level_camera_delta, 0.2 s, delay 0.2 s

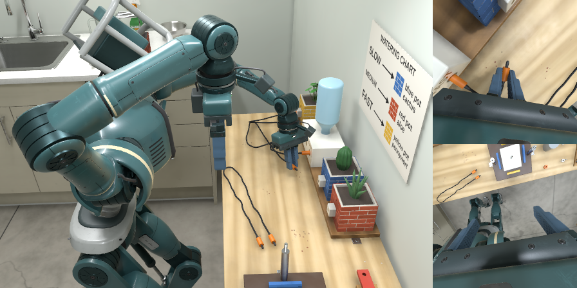R -13 443 657, 0 100 0, 0 0 -100, 110. L 213 839 1110, 11 97 -20, -87 -1 -50, 12. Base. Camera 1744, -2 56 83, 100 4 0

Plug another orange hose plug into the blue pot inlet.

R500500500 L505483449500445500488 B500500500
